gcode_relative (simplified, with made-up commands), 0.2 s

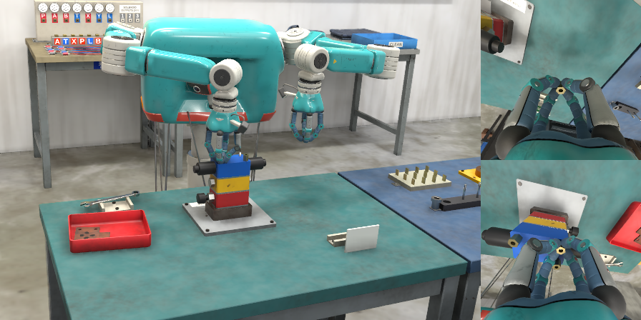R 510 -38 176, -1 -1 -100, -37 -93 1, 6, tips 0 -9 122, 10 0 123, 0 10 122, -11 0 122. L 440 201 206, -2 2 -100, -99 15 2, 8, tips 0 11 122, 11 0 123, 0 -11 123, -11 0 123. Base. Camera 1977 -307 707, -92 20 -34, 19 98 5

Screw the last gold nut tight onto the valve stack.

T1 G91 G1 X0.0 Y0.0 Z0.0 A-0.3 B-0.5 C-24.9 S0.0
T2 G91 G1 X0.0 Y0.0 Z0.0 A0.0 B0.0 C0.0 S0.0
